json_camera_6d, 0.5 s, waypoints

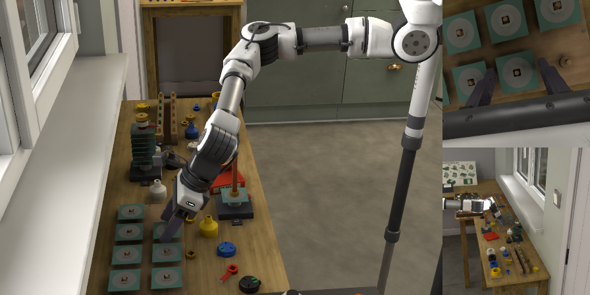R -117 168 1174, -49 78 39, -7 -48 87, 65. Base. Camera 737, 0 -88 -48
{"arm": {"position": [-0.117, 0.168, 1.174], "rotation": [-0.868, -0.401, -0.292, -0.073, -0.480, 0.874], "gripper": 0.065}, "base": [0.000, 0.000, 0.000]}

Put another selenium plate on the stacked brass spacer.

{"arm": {"position": [-0.118, 0.167, 1.174], "rotation": [-0.867, -0.402, -0.294, -0.073, -0.481, 0.874], "gripper": 0.047}, "base": [0.000, 0.000, 0.000]}
